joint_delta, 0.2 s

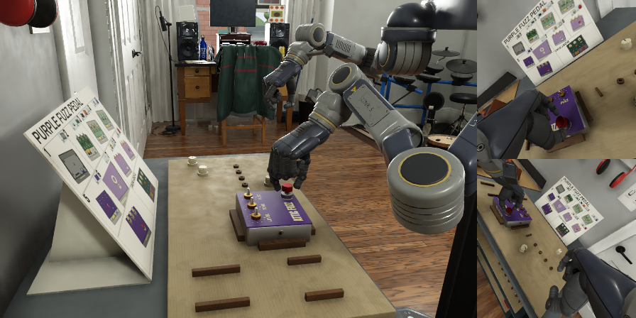R joints 100 81 -75 121 94 -69 -6, 374 -320 176, 2 1 -100, 91 42 3, 18, tips 17 24 106, 17 70 108, 6 44 74, -10 40 66, -21 39 60. L joints 10 62 -78 106 25 -109 85, 440 -7 91, 2 1 -100, -99 -15 -2, 16, tips 15 -25 124, 15 -69 125, 6 -43 74, -10 -40 66, -21 -39 59. Torso joints 481. Base. Camera 669 680 405, -17 -93 -34, -99 17 1

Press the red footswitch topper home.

R500500500500500500500501t500500500i500500500m500500500r500500500l500500500 L496504507501504493499501t500500500i500500500m500500500r500500500l500500500 B500500500
